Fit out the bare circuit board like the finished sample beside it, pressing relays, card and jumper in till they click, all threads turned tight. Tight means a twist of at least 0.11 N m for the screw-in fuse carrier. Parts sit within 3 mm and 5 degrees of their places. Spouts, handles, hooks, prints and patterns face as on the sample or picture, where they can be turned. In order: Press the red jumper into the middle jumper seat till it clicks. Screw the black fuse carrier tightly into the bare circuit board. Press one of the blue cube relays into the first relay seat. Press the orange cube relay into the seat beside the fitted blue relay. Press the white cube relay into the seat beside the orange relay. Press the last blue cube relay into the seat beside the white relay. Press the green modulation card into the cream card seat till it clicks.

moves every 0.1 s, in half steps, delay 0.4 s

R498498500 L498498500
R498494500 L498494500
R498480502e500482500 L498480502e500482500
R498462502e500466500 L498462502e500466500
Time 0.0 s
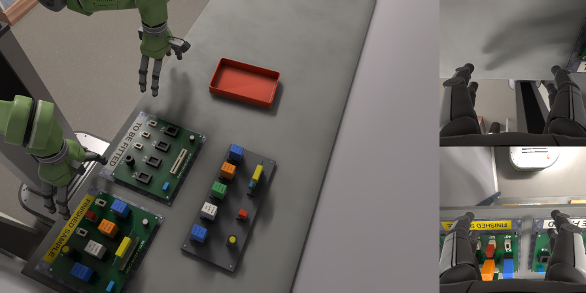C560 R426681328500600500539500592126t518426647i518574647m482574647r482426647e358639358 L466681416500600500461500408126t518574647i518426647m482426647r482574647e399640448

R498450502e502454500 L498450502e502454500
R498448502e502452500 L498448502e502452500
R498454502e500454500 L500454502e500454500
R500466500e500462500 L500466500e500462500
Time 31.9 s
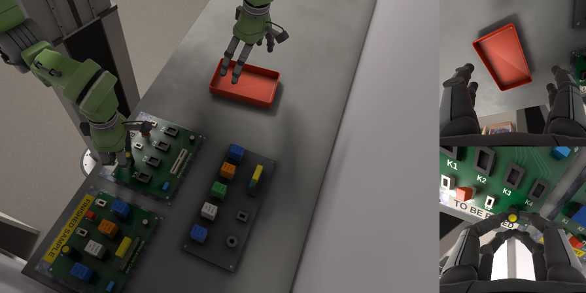C560 R447679346499600500504500400015t518485646i518515645m482504646r482495646e394642396 L524659409500600500435500424126t518574647i518426647m482426647r482574647e471622459

Rt500499500i500501500m500501500r500499500
R498498500500498500500t500499500i500501500m500501500r500499500
R498500498500480500500t500499499i500501499m500501499r500499499
R499500496500456500500t500498499i500502499m500502499r500498499e500486500 Le500502500
R501500492500432500500t500493500i500507501m500510500r500490500
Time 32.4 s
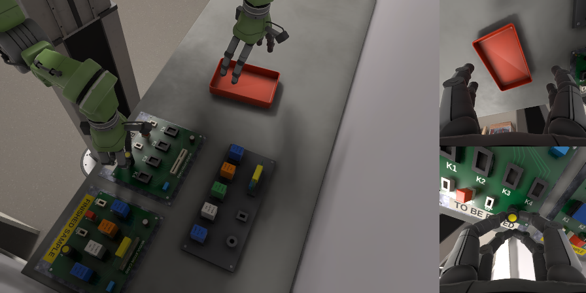C560 R447679346499600500504500400017t518483646i518517646m482506647r482493647e394641396 L524659409500600500435500424126t518574647i518426647m482426647r482574647e471622459

R504498488500416500500i500507501m500514500r500487500
R506500489500408500500t500496501i500505501
R508498491500404500500t500501500i500501500
R509498493500404500500t500503500i500498500
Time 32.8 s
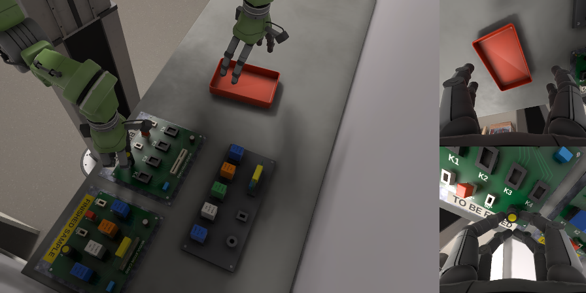C560 R447678345499600500525500403022t518481646i518519645m482508647r482491646e395639395 L524659409500600500435500424126t518574647i518426647m482426647r482574647e471622459

R509498495500410500500i500497500
R507500497500444500500
R502498500500478500500
R500498502
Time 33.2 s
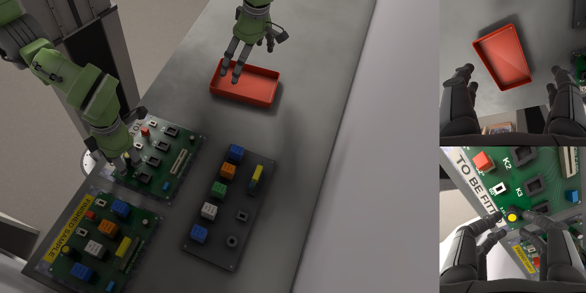C560 R449679343499600499580501440032t518476646i518524646m482521647r482479646e396636394 L524659408500600500435500424126t518574647i518426647m482426647r482574647e471622459

hold
Rt500502500i500498500m500497500r500502500
R498500502t500504500i500495500m500495500r500504500
Rt500504500m500495500r500504500
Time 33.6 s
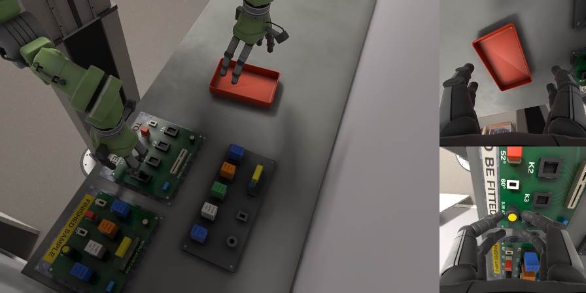C560 R450679342499600499595501470027t518478646i518521646m482521647r482479646e397635394 L524659409500600500435500424126t518574647i518426647m482426647r482574647e471622459

Rt500504500i500495500m500495500r500504500
Rt500504500i500501500m500495500r500504500
R498498502t500499500i500501500m500495500r500504500
Rt500499500m500495500r500504500
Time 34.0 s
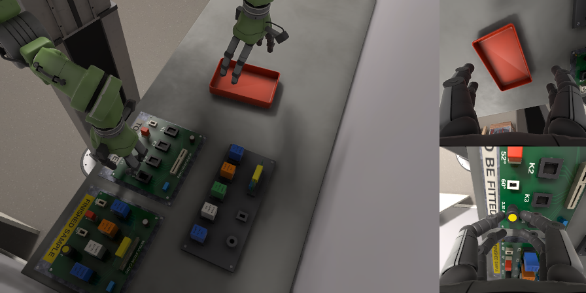C560 R450679342499600499595501470020t518482646i518518647m482517647r482482646e397635394 L524659409500600500435500424126t518574647i518426647m482426647r482574647e471622459

Rm500494500r500504500
R500498502500504500500m500494500r500504500
R495498503498520500500m500494500r500505500e495498503 Le500502500
R493500505498542498500r500505500
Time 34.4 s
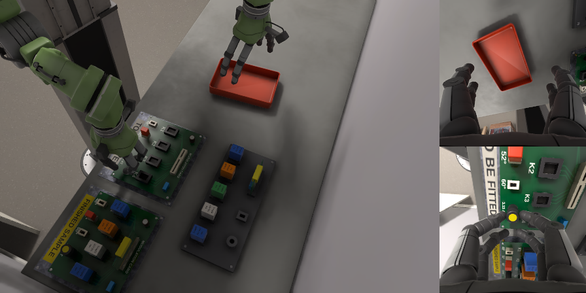C560 R450679342499600499595501469021t518482647i518519647m482512647r482486646e397635394 L524659409500600500435500424126t518574647i518426647m482426647r482574647e471622459

R489500506500568498500r500505500
R488500508500586500500t500501500i500499500r500503500
R488498510500594500500t500513495i500481493m500481490r500517491
R489500514500594500500t500525488i500465481m500465476r500532478
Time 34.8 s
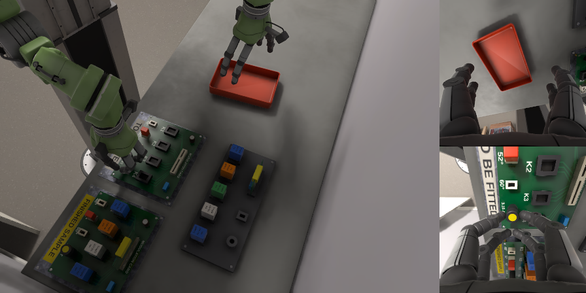C560 R450679342499600499590500456022t518482647i518519647m482506647r482491647e396636394 L524659408500600500435500424126t518574647i518426647m482426647r482574647e471622459

R493500515500596500500t500532481i500456470m500457463r500541466
R495498515500590500500t501531482i500458472m500458465r500540468
R496498510500558500500
hold
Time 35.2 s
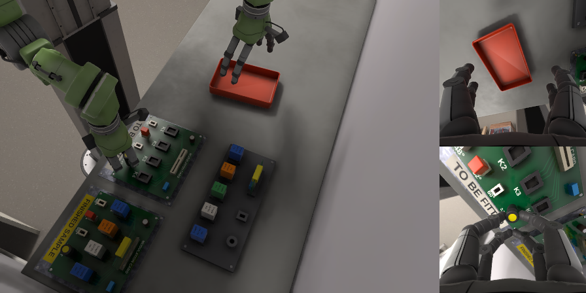C560 R448679344499600500545500411015t518484646i518516646m482504646r482494646e395639395 L524659408500600500435500424126t518574647i518426647m482426647r482574647e471622459

R498498502500506500500
hold
hold
Rt502516493i499476489m500476486r500523487
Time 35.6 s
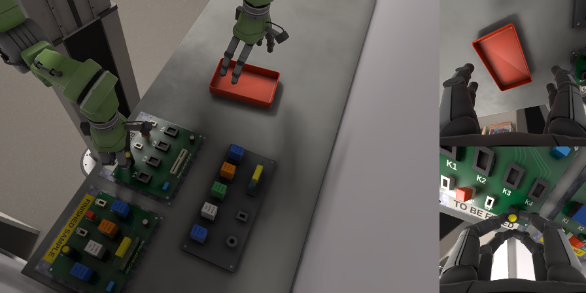C560 R447679346499600500505500400014t515485646i518515646m482503646r482494645e395642395 L524659409500600500435500424126t518574647i518426647m482426647r482574647e471622459

R498500502t500501500i500499500m500499500r500501500
R498498502t500499500i500501500m500501500r500499500
R500496502t501498500i500501500m500501500r500499500
R500486502i500501499m500501499r500499499
R502472498500500500500t500498499i500502499m500502499r500498499
R512460486500490500500t501491500i500508500m500512500r500488500
R527454470500480498500t502483500i500514501m500522500r500480501
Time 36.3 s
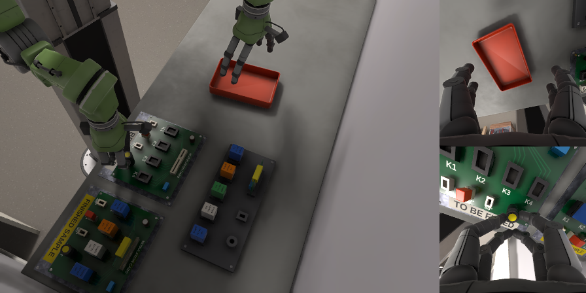C560 R447679346499600500504500400019t515483646i518518646m482506647r482492646e394641395 L524659409500600500435500424126t518574647i518426647m482426647r482574647e471622459

R545460451500468500500t502488501i500511501m500520500r500482501
R560470435500458500500t502496500i500505500
R567478426498452500500t501503500i500501500m500506500
R567484424498450498500r500498500
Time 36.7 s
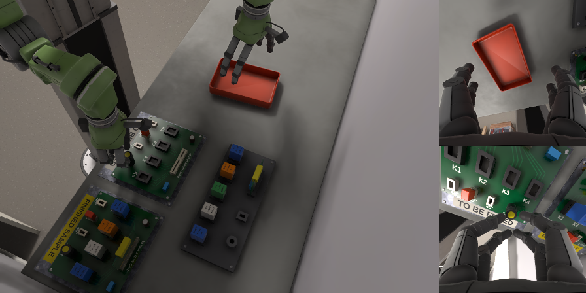C560 R449673344499600500509500400030t516476646i518522646m482512646r482486646e398636392 L524659409500600500435500424126t518574647i518426647m482426647r482574647e471622459

R567490426498450498500
R569494426498450498500
R569498428498452498500
R571500429498452498500
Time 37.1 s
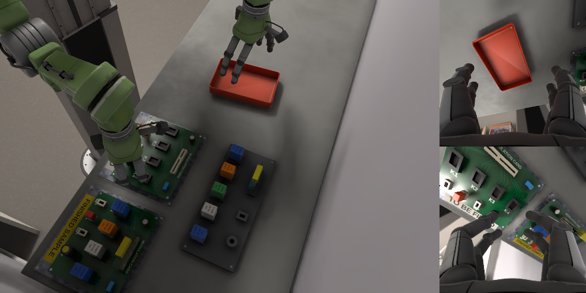C560 R461667331498600500538501408044t518469646i518530646m482529646r482471647e412630379 L524659409500600500435500424126t518574647i518426647m482426647r482574647e471622459

R571506429498450498500
R571510429498452498500
R563516436496456497500
R553518448496464497500
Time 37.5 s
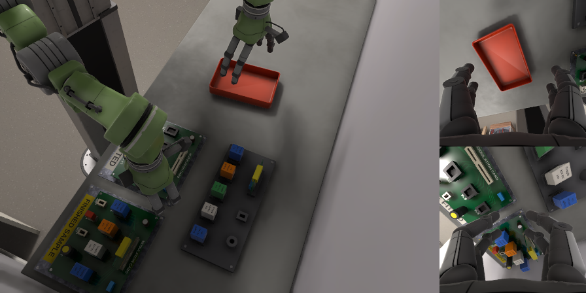C560 R476666315499600500568501426043t518470646i518530646m482529646r482471647e426626365 L524659409500600500435500424126t518574647i518426647m482426647r482574647e471622459

R536520465498474498500
R521518481498484498500
R507514493
R502508500
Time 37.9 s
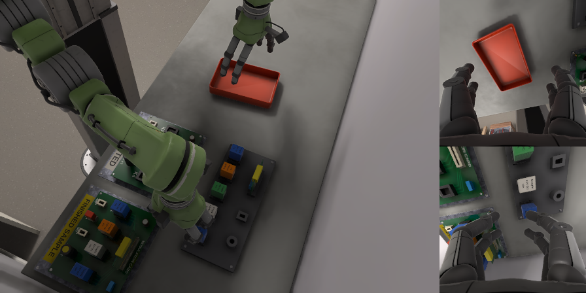C560 R490669301499600500588501452043t518470646i518530646m482529646r482471647e438621353 L524660408500600500435500424126t518574647i518426647m482426647r482574647e471622459

R498502502498500498500
hold
hold
R500500502
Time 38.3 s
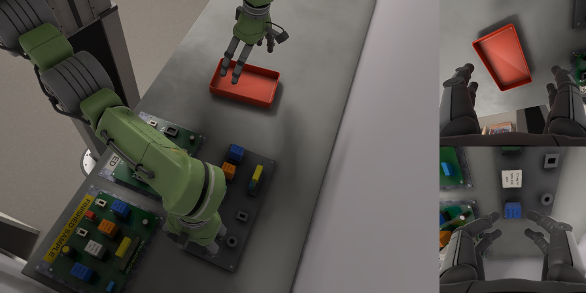C560 R494672297499600499592501461043t518470646i518530646m482529646r482471647e440620351 L524659408500600500435500424126t518574647i518426647m482426647r482574647e471622459

R500502502t500502500i500498500m500498500r500503500
R500512502t500508500i500492500m500492500r500508500
R500522502t500511500i500488500m500488500r500512500
R499520504t500511500i500488500m500488500r500512500
